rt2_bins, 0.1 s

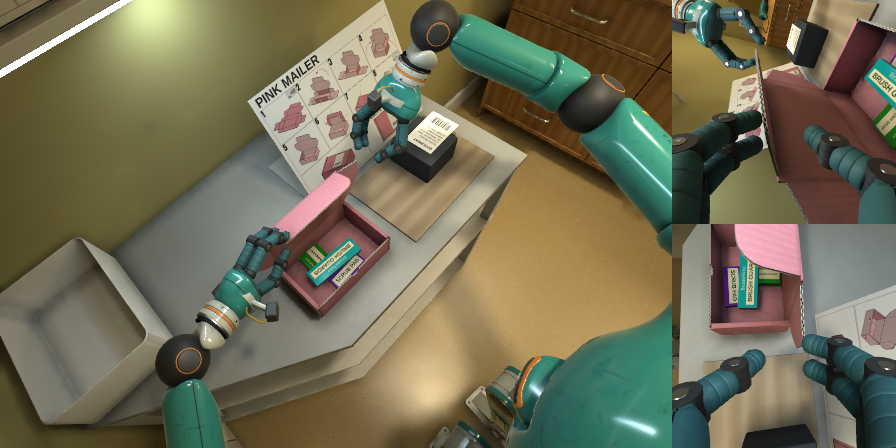R 625 -113 221, 10 50 -86, 99 1 12, 29, tips 0 -24 145, 12 22 146, -12 23 146. L 595 145 210, 29 -92 -25, -23 19 -95, 32, tips 0 25 145, 12 -25 146, -12 -25 146. Base. Camera 291 210 792, 40 -25 -88, -68 -73 -10

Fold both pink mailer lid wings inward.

0 128 128 128 128 128 128 196 128 128 128 128 128 128 128 128 128 126 137 131 130 137 131 190 128 128 128 128 128 128 128 128 128 128 128 128
